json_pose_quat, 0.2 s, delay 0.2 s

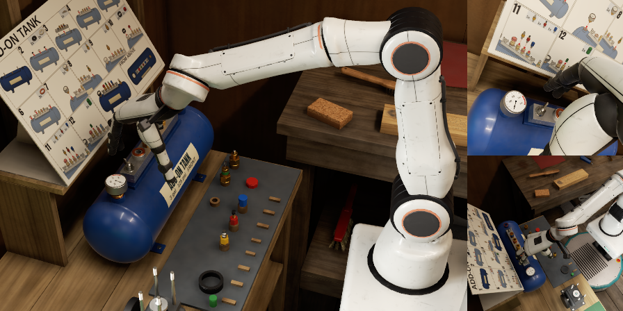R 661 -35 280, 0 0 -100, 90 -43 0, 136, tips 21 -16 175, 34 149 177, 9 149 178, -14 57 94, -30 56 84. Base. Camera 187 1088 1263, 18 -76 -63, -97 -24 1
{"arm": {"position": [0.661, -0.035, 0.280], "rotation": [0.001, 0.845, 0.535, -0.002], "gripper": 0.136, "thumb": [0.021, -0.016, 0.175], "index": [0.034, 0.149, 0.177], "middle": [0.009, 0.149, 0.178], "ring": [-0.014, 0.057, 0.094], "little": [-0.030, 0.056, 0.084]}, "base": [0.000, 0.000, 0.000]}

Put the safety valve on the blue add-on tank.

{"arm": {"position": [0.637, -0.063, 0.279], "gripper": 0.124, "thumb": [0.021, -0.002, 0.177], "index": [0.034, 0.137, 0.178], "middle": [0.009, 0.140, 0.178], "ring": [-0.014, 0.058, 0.094], "little": [-0.031, 0.056, 0.084]}}
